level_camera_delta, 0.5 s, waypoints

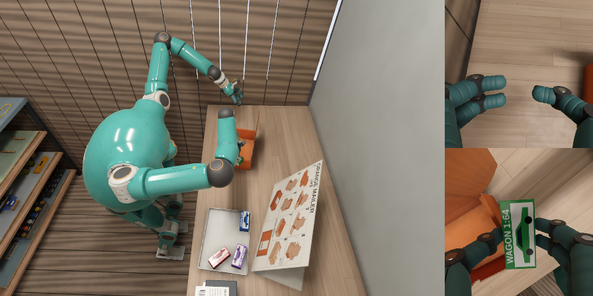R 48 895 730, 16 98 -11, -63 2 -78, 33, tips 0 -25 145, 12 25 146, -12 26 146. L 100 897 1143, 63 77 -3, -3 -1 -100, 28, tips 0 23 130, 12 -22 130, -12 -22 130. Base. Camera 1030, -1 75 66, 100 1 0

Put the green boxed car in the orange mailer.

R539522668500446499485t500508498i500492498m500493499 L500500500500500500501t500501500i500500500m500499500 B500500500
